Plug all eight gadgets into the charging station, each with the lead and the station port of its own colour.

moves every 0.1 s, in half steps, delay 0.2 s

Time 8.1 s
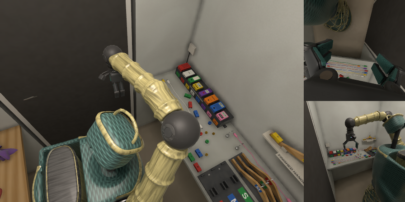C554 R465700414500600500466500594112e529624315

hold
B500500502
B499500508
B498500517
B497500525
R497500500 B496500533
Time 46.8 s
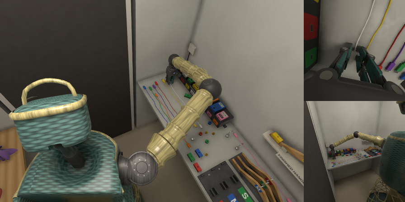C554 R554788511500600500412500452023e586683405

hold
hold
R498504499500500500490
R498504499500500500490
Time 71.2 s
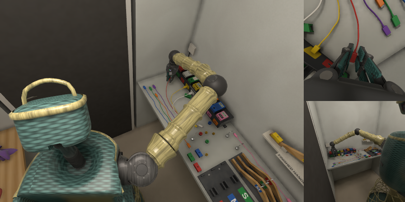C554 R554775505500600499417501555016e588671400

R536508501500538500500
R531514503501536498500
R529522503501536498500
R523530507500532500500
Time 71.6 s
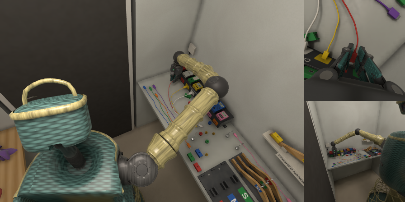C554 R562777506500600499436500577016e590672399

R521534510500524500500e497522510
R518528510500514500500e498522509
R519514508e499516507
R513504506
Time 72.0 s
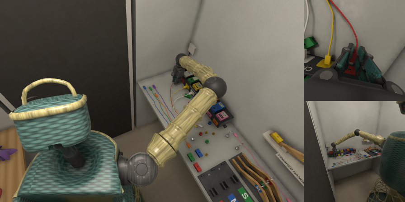C554 R567784508500600499453501588016e589675401

R507498504
R503498503
hold
hold
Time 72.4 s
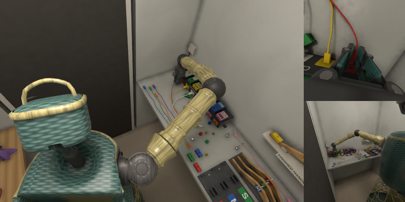C554 R570785509500600499454500589016e589677401

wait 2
R506498505
R511500512
R512502510
R510500506
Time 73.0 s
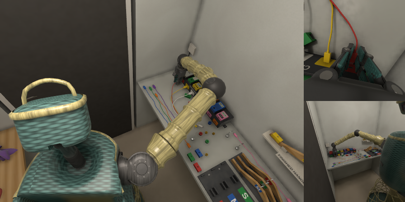C554 R571785509500600500454500589016e589677402

R507498504
R507498504
R510500506
R513500506
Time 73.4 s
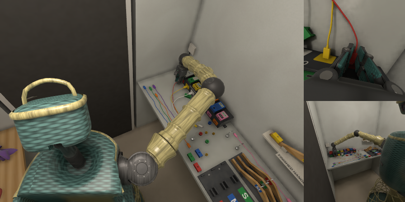C554 R573785511500600499454500589016e588678403

R516500509
R519500511
R521500512
R521500512
